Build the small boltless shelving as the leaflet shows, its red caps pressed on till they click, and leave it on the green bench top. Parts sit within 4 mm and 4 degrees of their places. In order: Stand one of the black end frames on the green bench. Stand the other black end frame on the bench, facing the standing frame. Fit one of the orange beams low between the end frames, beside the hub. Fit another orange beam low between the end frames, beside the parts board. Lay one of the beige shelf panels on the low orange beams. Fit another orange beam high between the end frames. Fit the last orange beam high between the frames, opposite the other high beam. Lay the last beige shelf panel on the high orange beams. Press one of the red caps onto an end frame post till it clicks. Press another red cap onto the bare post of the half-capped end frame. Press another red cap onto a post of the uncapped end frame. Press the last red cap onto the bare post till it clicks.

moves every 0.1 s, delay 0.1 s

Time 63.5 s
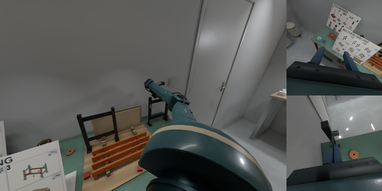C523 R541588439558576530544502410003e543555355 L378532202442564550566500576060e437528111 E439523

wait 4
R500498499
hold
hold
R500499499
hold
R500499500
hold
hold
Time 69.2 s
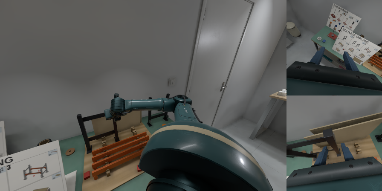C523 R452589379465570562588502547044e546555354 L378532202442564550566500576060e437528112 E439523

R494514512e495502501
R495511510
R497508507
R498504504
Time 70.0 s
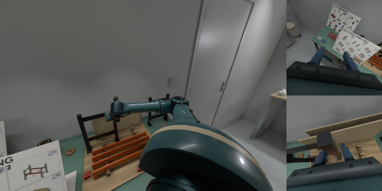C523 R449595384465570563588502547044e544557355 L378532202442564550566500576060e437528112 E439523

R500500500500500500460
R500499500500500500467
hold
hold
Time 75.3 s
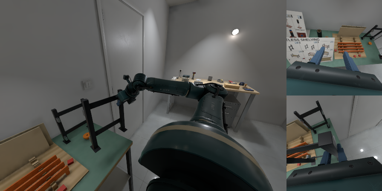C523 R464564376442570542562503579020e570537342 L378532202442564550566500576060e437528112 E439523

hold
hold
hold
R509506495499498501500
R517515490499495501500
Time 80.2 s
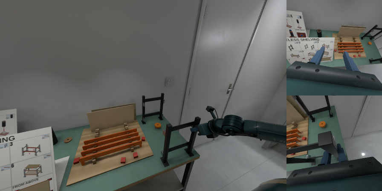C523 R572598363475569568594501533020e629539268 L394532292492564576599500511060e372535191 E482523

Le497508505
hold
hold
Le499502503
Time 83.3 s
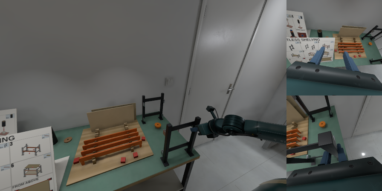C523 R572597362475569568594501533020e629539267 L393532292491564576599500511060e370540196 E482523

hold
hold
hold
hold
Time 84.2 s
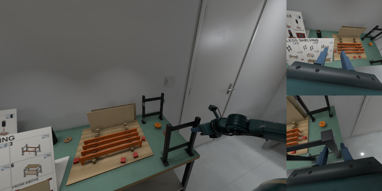C523 R573594359477570568594499533040e629537265 L395535298492564576599500511037e370539198 E482523

R505457473502496501500 L518527542499511500500e499483522
R498451481502494501500 L519529543498514499500e500483526
R489448493503492501500 L520530543498516499500e502480528
R480449503503491502500 L521530543498517499500e504480532
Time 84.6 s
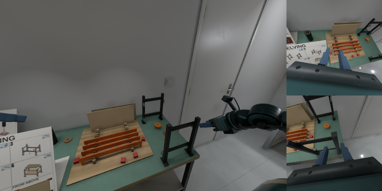C523 R575575349472568568592498539040e629527249 L402547316505567574600499493028e369532207 E482523

R475451507503491502500 L522531540498518499500e506480535
R471453505502492502500 L524532537498519499500e508482537
R469454500502495501500 L525533533498519500500e510484539
R467456496501497500500 L525533530498519500500e512488541
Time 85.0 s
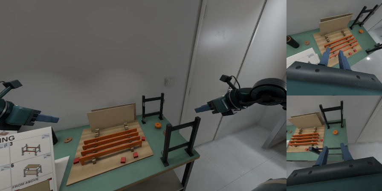C523 R564554350463564567587498550040e629530253 L412560332525569568595497468028e372523222 E482523

R469460494 L525532526498518500500e512493540
R472465493 L524530522499516500500e512498537
R475470492 L524529519499516500500e512503535
R480476493e479535562 L525531518498517500500e514509538
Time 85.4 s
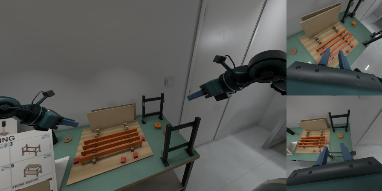C523 R552538347462564567586498551040e628538271 L422573342540571558584497446028e376520238 E482523

R485482496e479523548 L528535518497518500500e516513540
R492490498e487510526 L532538515498519501500e522508542
Re495504509 L529533510499516501500e525500537
L517519505500509501500e517497521
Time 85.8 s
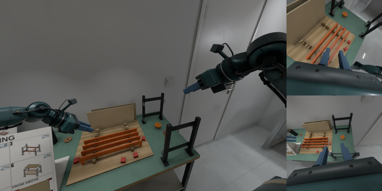C523 R547532345462564567586498551040e621548291 L434588349553573543567495426028e384524255 E482523

R500500499 L505505501500503500500e506499507
hold
hold
L500500500
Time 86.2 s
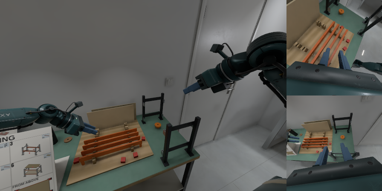C523 R547532345462564567586498551040e620548291 L437591350555573540563495423028e388523261 E482523

hold
R500501500
R500501501
hold
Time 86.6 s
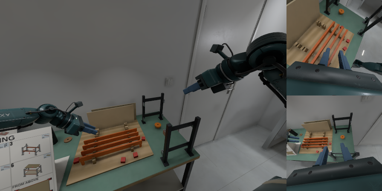C523 R547532345462564567586498551040e620548291 L437591350555573540564495423028e388523260 E482523

hold
hold
L497492490501499500500
L494482478
L491473467502498499500
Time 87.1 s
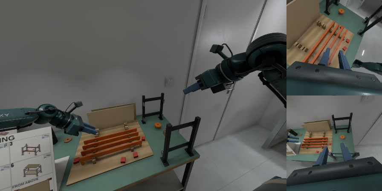C523 R547532345462564567586498551040e620548291 L436590349555573541564495423028e387522259 E482523

L490469461503497498500
L489467459503496498500
L489466459503496498500
L489466459503496498500
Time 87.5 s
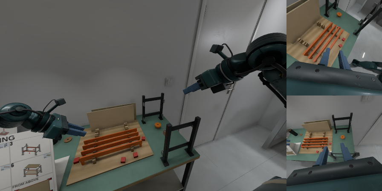C523 R547532345462564567586498551040e620548291 L432578333554570546567497426028e380514241 E482523

L489467459503495498500
L489467459503495498500
L489466459503496498500
L489466459503496498500
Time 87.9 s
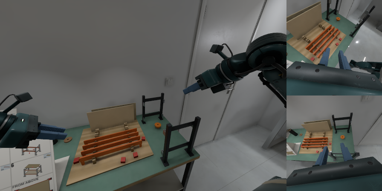C523 R547532345462564567586498551040e620548291 L428563316552566554572499431028e376511217 E482523

L489467459503496498500
L489468460502496498500e490552458
L489469462502496498500e488569474
L489474468
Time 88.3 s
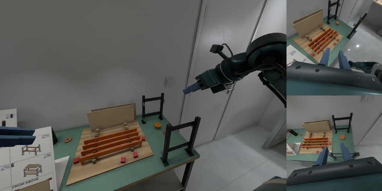C523 R547532345462564567586498551040e620548291 L423549299551562560576500435028e373525195 E482523

L493480475501499500500
L496489485500499500500
hold
L498500499
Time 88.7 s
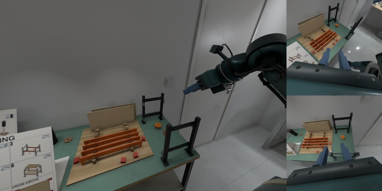C523 R547532345462564567586498551040e620548291 L421541288550559563578501437028e370549195 E482523

hold
hold
L499500501
L497500503500500499500
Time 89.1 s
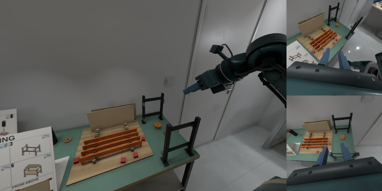C523 R547532345462564567586498551040e620548291 L420541288550560563578500437028e370549195 E482523

L493500506501500497500e499510506
L489501510501500495500e498520511
L488503514501500493500e499522515
R500500500e500501500 L487505518501501492500e499524516
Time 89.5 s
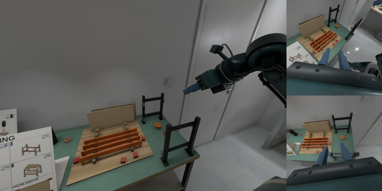C523 R547532345462564567586498551040e620548291 L417541290552557563578498437028e370553197 E482523

L489508522501502492500e500526523
L492511527501503492500e501526530
L498513532500505492500e503525537
L505516536499507493500e505522543
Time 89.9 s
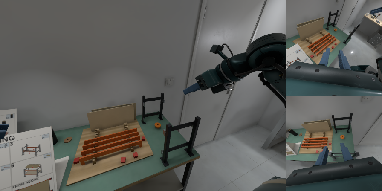C523 R547532345462564567586498551040e620548291 L413544299560550562575490435028e370563206 E482523

L514517540498509495500e507516548
L523519541498511498500e509510551
L532519541497512501500e512504554
L539518540497513504500e515498555
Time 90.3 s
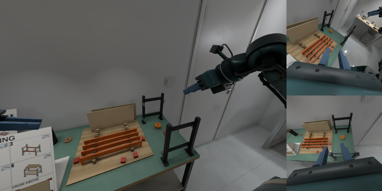C523 R547532345462564567586498551040e620548291 L418551315572546552565482426028e372570226 E482523

L543517537497514507500e517491554
L545517533497513509500e519486551
L544515528497512511500e520482546
L540513523498512513500e521479541
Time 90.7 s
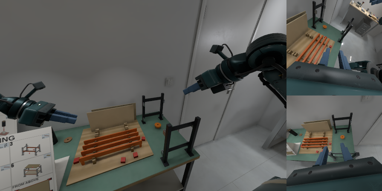C523 R547532345462564567586498551040e620548291 L435558331576555535551483415028e379567249 E482523

L535512518499510514500e520477535
L529511515499508513500e519478529
L522509512500507511500e516481522
L516506509500505509500e513485516
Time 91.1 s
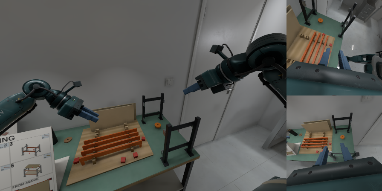C523 R547532345462564567586498551040e620548291 L450564340569569521540489409028e388558265 E482523

L511504506500503507500e511489513
L506502503500502505500e506494506
L502501501e502497502
hold
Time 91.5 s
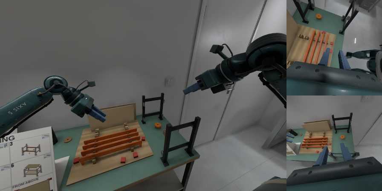C523 R547532345462564567586498551040e620548291 L455566343562576517535493407028e392553271 E482523

hold
L501514503
L503529507
L504544510
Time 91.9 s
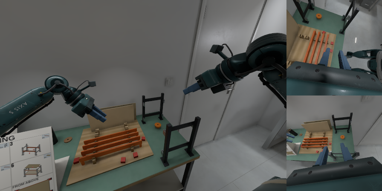C523 R547532345462564567586498551040e620548291 L455568343562577517535493407028e392554271 E482523

L505550511
L505554512
L505553512501500499500
L505553512
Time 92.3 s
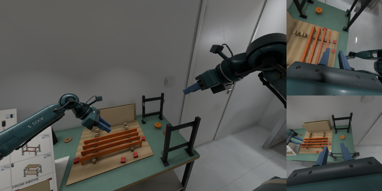C523 R547532345462564567586498551040e620548291 L457588348562577517535493407028e395563271 E482523

L505553512
L505551512
L505548511500500500500
L506538508
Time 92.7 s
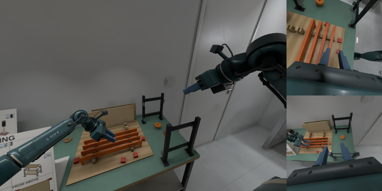C523 R547532345462564567586498551040e620548291 L459610353563576518535493407028e401573272 E482523

L507525505
L505512503
hold
hold
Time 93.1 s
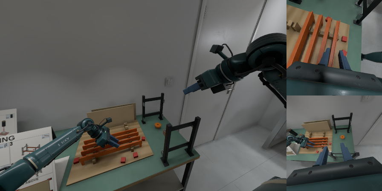C523 R547532345462564567586498551040e620548291 L462622356563576517535493406028e406577274 E482523

hold
L505508502
L511516505
L516521505
L516520505
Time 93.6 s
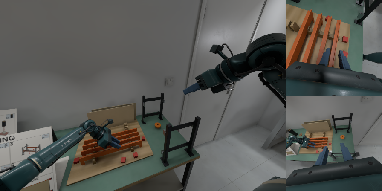C523 R547532345462564567586498551040e620548291 L464625357563576517535493407028e409578275 E482523

L513517503
L510512502
L505506502
hold
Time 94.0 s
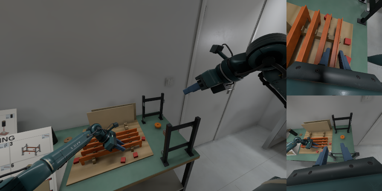C523 R547532345462564567586498551040e620548291 L470632358563576517535493407028e415581277 E482523

hold
L500499500500500500472
hold
hold
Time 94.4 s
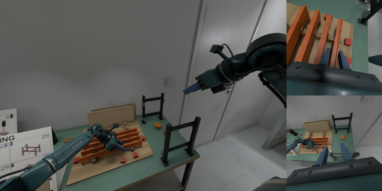C523 R547532345462564567586498551040e620548291 L470633358563576518535493407023e415581277 E482523

hold
L500500500
hold
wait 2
L500485500
